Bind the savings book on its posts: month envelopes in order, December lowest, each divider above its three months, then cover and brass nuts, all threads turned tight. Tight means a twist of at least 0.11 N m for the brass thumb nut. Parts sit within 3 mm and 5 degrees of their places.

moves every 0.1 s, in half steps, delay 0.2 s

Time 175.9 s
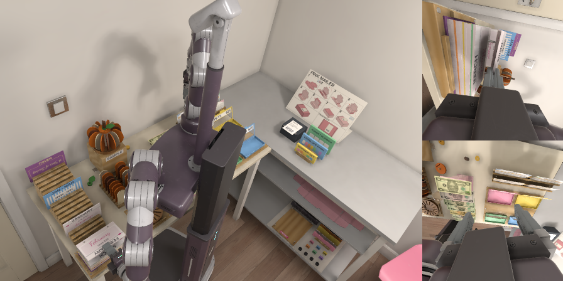C545 R509762596500600501544500590094e512652553 L435823417432521571486402515003e475743375

L498510501
L498510501500500500510
L498506501500500500509
hold
hold
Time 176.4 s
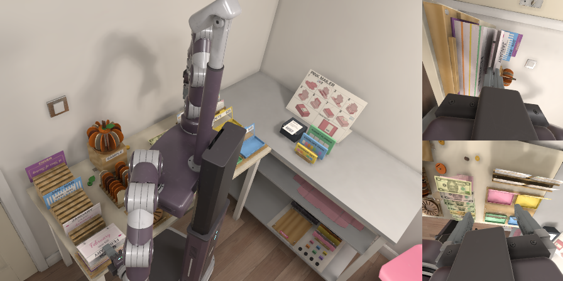C545 R509762596500600501544500590094e512652553 L435826416432521571486402515013e475746376

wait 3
L501500502
hold
hold
L508496494
L516494485
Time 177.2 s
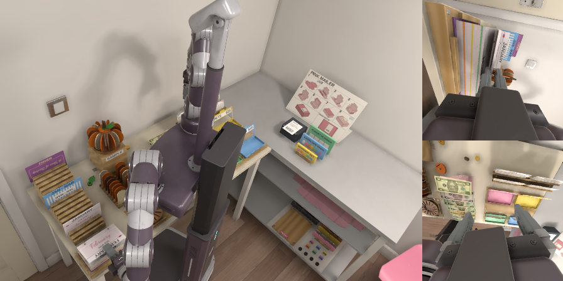C545 R509762596500600501544500590094e512652553 L435827417432521571486402515012e475746376

L521492481
L518490484
L502476503497500500500
L480458529496498498500
L457434549492496499500
